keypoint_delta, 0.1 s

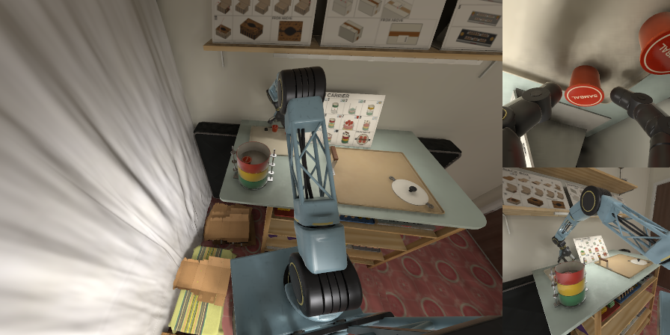R 242 653 930, 40 91 14, -36 1 93, 55, tips 0 -40 176, 30 125 157, 0 38 178, -30 124 157. Base. Camera 697, 0 74 67, 100 0 0

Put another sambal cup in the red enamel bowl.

R501503500501501496497500504t500499500i500500500m500500500r500500500 B500500500
